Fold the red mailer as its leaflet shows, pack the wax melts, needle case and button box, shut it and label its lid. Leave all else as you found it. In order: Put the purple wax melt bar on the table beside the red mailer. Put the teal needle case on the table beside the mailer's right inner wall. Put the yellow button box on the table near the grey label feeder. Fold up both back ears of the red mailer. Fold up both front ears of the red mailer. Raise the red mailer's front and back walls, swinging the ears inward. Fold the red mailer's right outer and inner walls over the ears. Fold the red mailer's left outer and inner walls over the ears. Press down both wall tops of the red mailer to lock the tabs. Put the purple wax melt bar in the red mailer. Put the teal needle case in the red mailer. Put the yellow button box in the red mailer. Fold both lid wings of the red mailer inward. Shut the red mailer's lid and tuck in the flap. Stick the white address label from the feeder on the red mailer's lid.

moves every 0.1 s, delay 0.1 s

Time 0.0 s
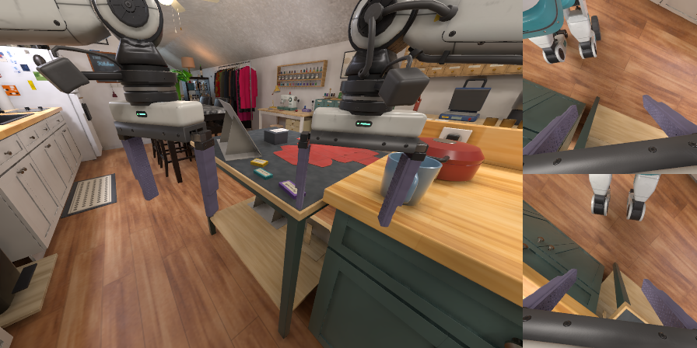C526 R536550313500600500406500534128e584496257 L463548317500600500406500534128e399490279 E520526

hold
R500498500 L500498500
R500494500e500494500 L500494500e500494500
R500489500e500488500 L500489500e500488500
R500484500e500483500 L500485500e500483500
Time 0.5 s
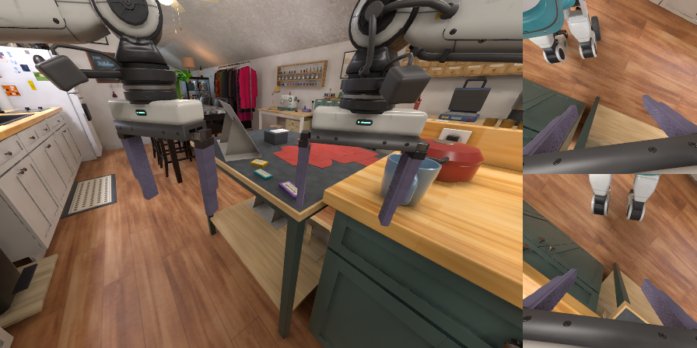C526 R536550313500600500406500534128e584497257 L463548317500600500406500534128e399490279 E520526

R500480500e500481500 L500480500e500481500
R500475500e499479500 L500475500e501479499
R500476500e499479500 L500476499e501479499
R500479500e500480500 L500479500e500480500
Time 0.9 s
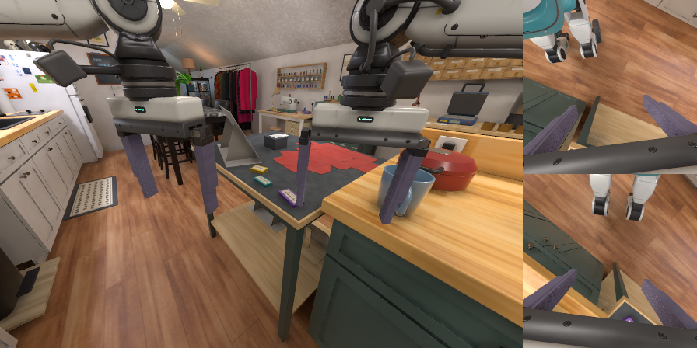C526 R536549313500600500406500534128e583497257 L463546317500600500406500534128e399490279 E520526

R500481500e500480500 L500481500e500480500
R500481500e500480500 L500481500e500480500
R500480500e500480500 L500480500e500480500
R500479500e500480500 L500479500e500480500
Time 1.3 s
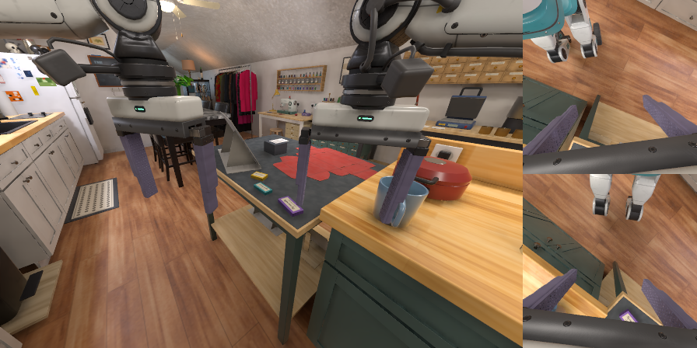C526 R536549313500600500406500534128e583497257 L463546317500600500406500534128e399490279 E520526

R500481500e500480500 L500480500e500480500
R500481500e500480500 L500480500e500480500
R500480500e500480500 L500480500e500480500
R500479500e500480500 L500480500e500480500
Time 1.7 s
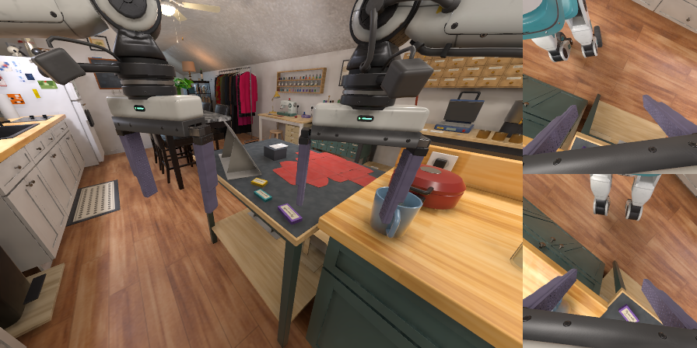C526 R536549313500600500406500534128e583496257 L463546317500600500406500534128e399490279 E520526

R500480500e500480500 L500480500e500480500
R500481500e500480500 L500481500e500480500
R500481500e500480500 L500481500e500480500
R500481500e500480500 L500481500e500480501
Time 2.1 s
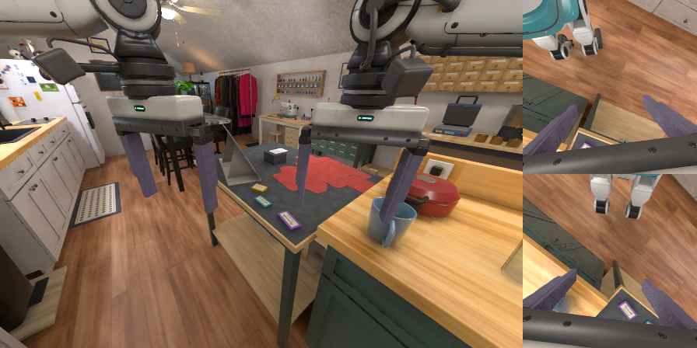C526 R536549313500600500406500534128e583496257 L463546317500600500406500534128e399490279 E520526

R500480500e500480500 L500480500e500480501
R500481500e500480500 L500481500e500480500
R500483500e501481500 L500484500e499481501
R500488500e502484501 L500488500e499484501
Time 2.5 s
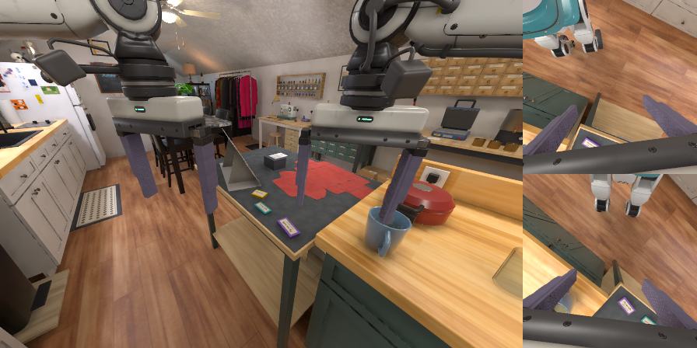C526 R536549313500600500406500534128e583496257 L463547317500600500406500534128e399490279 E520526

R500494500e501492501 L500494500e499491501
hold
hold
hold
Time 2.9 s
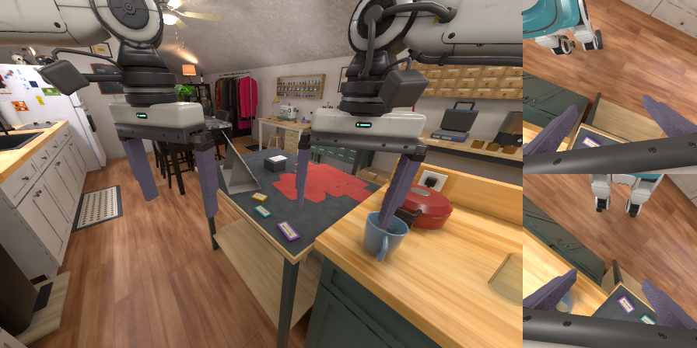C526 R536551313500600500406500534128e584496257 L463548317500600500406500534128e399490279 E520526

hold
B503500503
B511500513
B522501528
R499501503 B534501542
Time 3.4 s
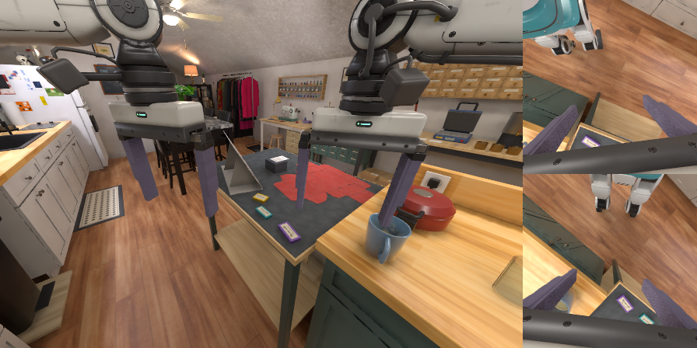C526 R536550313500600500406500534128e584496257 L463548317500600500406500534128e399490280 E520526

L499501503 B543502553
B550503561
L499500500 B555503567
B557503570
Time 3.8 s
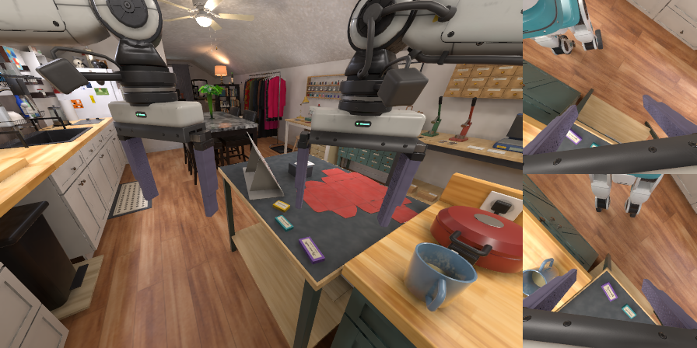C526 R535550313500600500406500534128e583496257 L463548317500600500406500534128e398490279 E520526

B556504570
R499500500 B553504567
B548503560
B541502551
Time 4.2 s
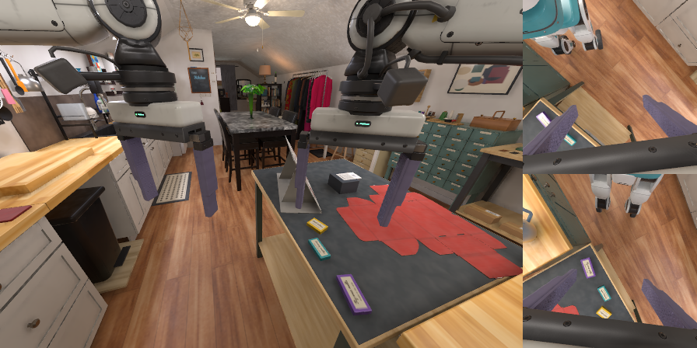C526 R535551313500600500406500534128e583496257 L463548316500600500406500534128e398490279 E520526

B531501539
L500499499 B520501526
R500499498 B509500511
R501499498 L501499498
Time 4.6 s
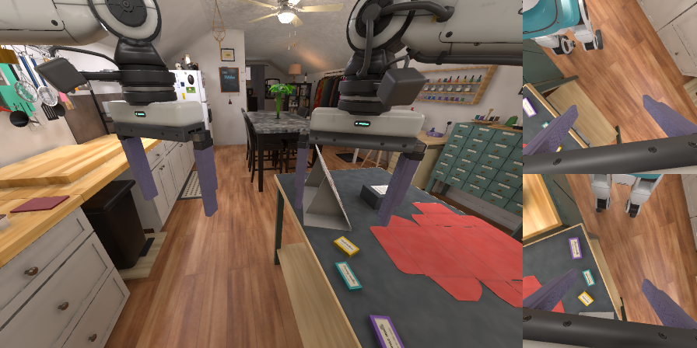C527 R535551313500600500406500534128e583496256 L463548316500600500406500534128e398490279 E520527

R502499498
hold
hold
hold
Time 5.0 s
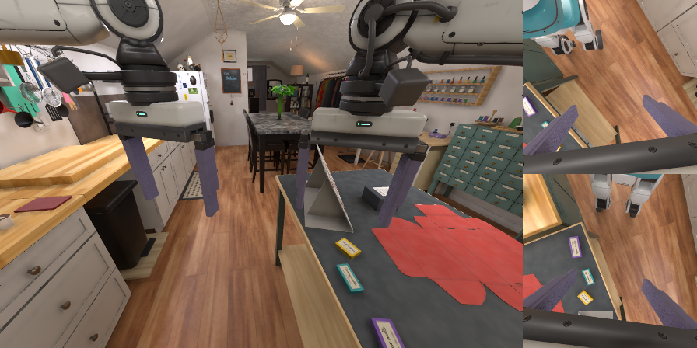C526 R536551313500600500406500534128e584496257 L463548317500600500406500534128e399490279 E520526

L500500500
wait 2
E499500
E486506
E461516
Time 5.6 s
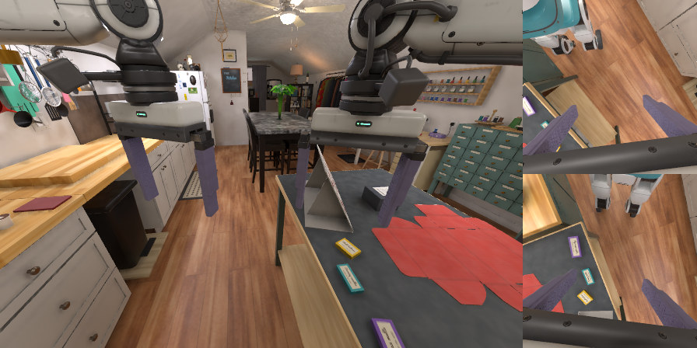C526 R535550313500600500406500534128e584496257 L463548316500600500406500534128e398490279 E520527

E436526
E426529
E439524
hold
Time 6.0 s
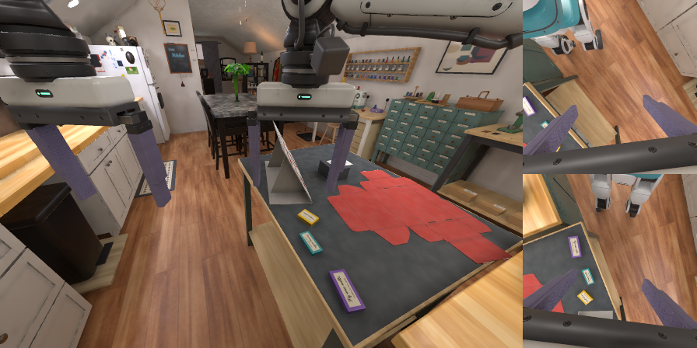C532 R512548320500600500400500509128e573494278 L441546305500600500400500509128e389487252 E505532

hold
hold
hold
hold
hold
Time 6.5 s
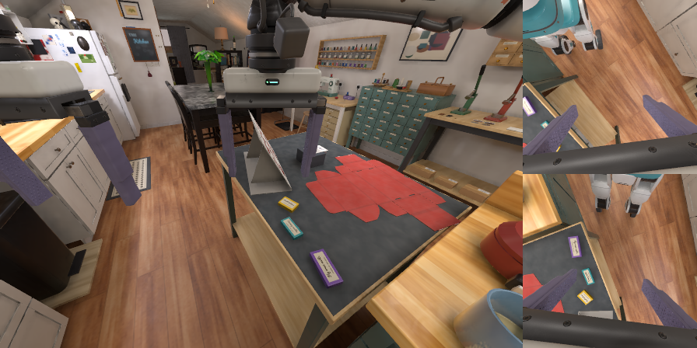C534 R504547321500600500400500500128e569493284 L435545299500600500400500500128e387487242 E500534

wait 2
L497500501
L492499503502499499500
L487498505503497497500e492505491
L482498507503497497500e491506487
L477499508504496496500e489509486
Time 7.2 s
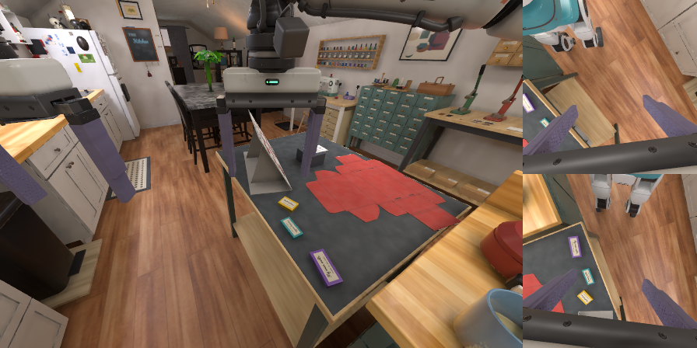C534 R504547321500600500400500500128e569493284 L432545301502600502400502498128e385488240 E500534

L472500509505495495500e485512483
L468501510506495495500e484515481
L465504510507496494500e483520481
L463508509507496493500e481524480
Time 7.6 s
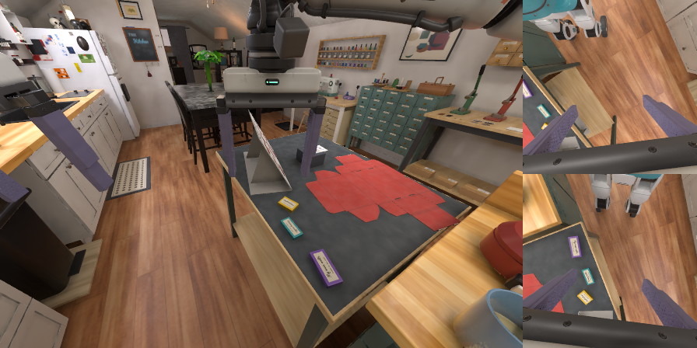C534 R504547321500600500400500500128e569493284 L420545305509599510401510492128e379494233 E500534

L462512509507496493500e481528481
L462517509507497493500e482532484
L465523510506498493500e484535488
L470529511506499493500e485538492
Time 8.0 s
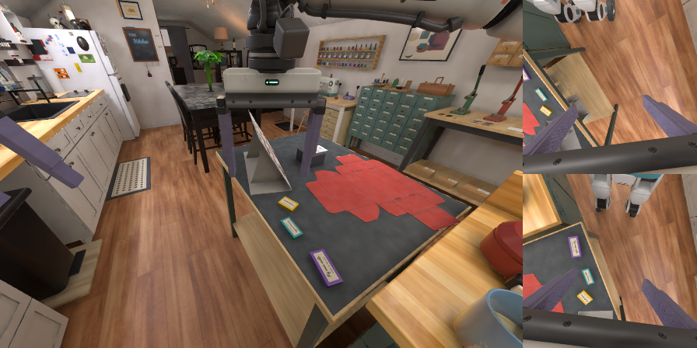C534 R504548321500600500400500500128e569493284 L403550309521595522404524488128e370507225 E500534

L477534513506502493500e487540496
L485538515505505493500e489543502
L493542518505507494500e492543508
L503544521506510495500e494542514
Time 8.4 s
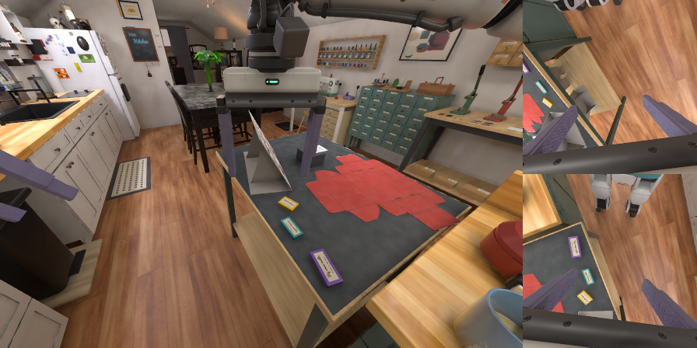C534 R504547321500600500400500500128e569493284 L393565315533590529407536494128e364526224 E500534

L513544524506513496500e497543520
L523543527506515498500e502539527
L532540529507517500500e506533532
L539535530508518502500e508526533
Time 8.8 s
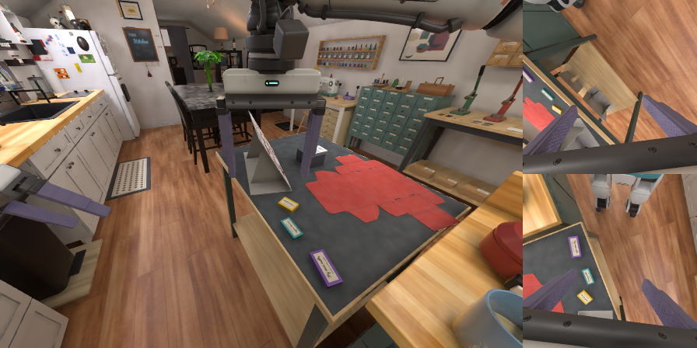C534 R504548321500600500400500500128e569493285 L398585325545584529411542516128e363546233 E500534

L543530528508519503500e511521536
L544525526508520504500e514516538
L545521525508521506500e516510538
L544518522508520507500e517505537
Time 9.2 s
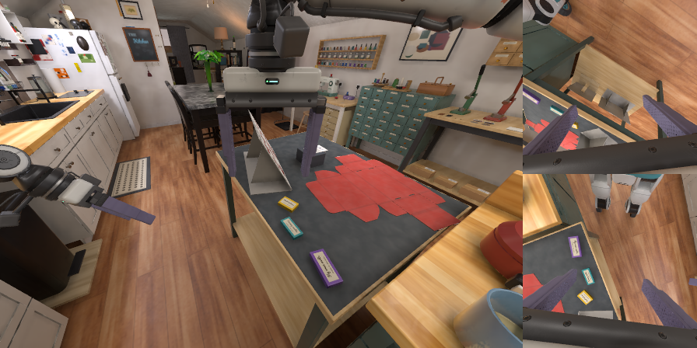C534 R504547321500600500400500500128e569493284 L417599338550583524419535547128e369555249 E500534

L542513520508519508500e517501533
L538510518508518508500e517498530
L533507515508517508500e516494527
L528505513508515508500e514494522
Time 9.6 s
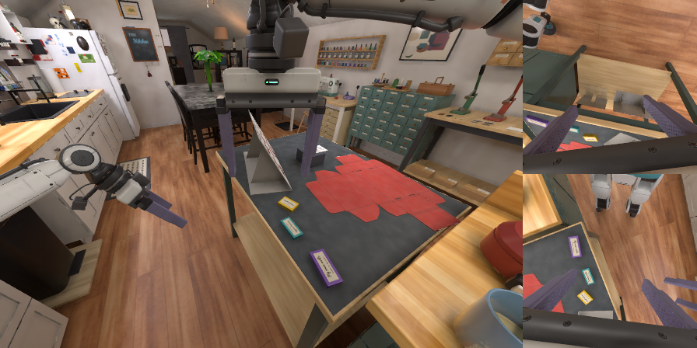C534 R504547321500600500400500500128e569493284 L436605347547587518435520573128e377556265 E500534

L524503511507513507500e513494519
L519502509505510506500e512494516
L514501507504508505500e509495511
L509501505503506504500e507495509
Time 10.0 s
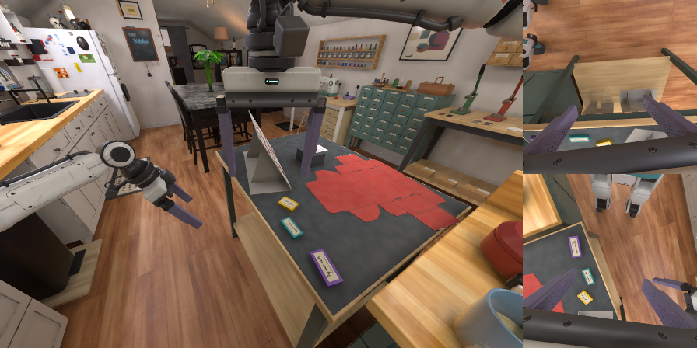C534 R504547321500600500400500500128e569493284 L447607352541590518450505587128e383553274 E500534

L505501503502503503500
L502500501501501501500
hold
hold
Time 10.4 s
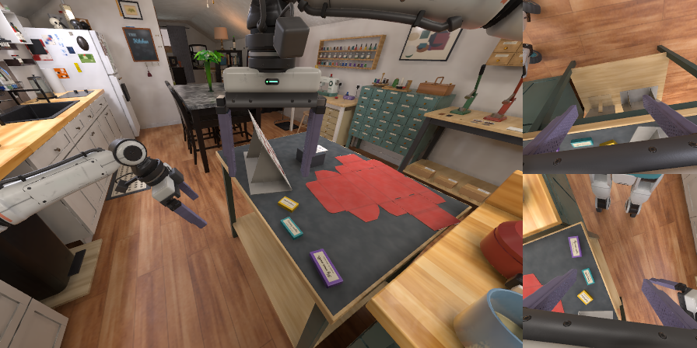C534 R504547321500600500400500500128e569493284 L449607353538591519455500590128e385552277 E500534

hold
R499500500
R496501498499501502500
R491502495498502505500
R487502493496503508500e505501500
